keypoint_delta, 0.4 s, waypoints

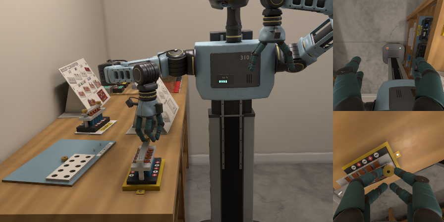R -76 415 1135, 0 100 0, 53 0 85, 19, tips 18 -17 131, 19 18 131, -19 10 129, -19 -10 129. L 346 203 1197, 0 100 0, -100 0 9, 112, tips 19 66 131, 19 -66 131, -19 -66 131, -19 66 131. Base. Camera 1390, -1 28 96, 100 5 0

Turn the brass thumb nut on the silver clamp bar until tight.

R482501492497499536503499462t500502499i500495498m500503501r500497501 L500500500500500500500500500 B500500500
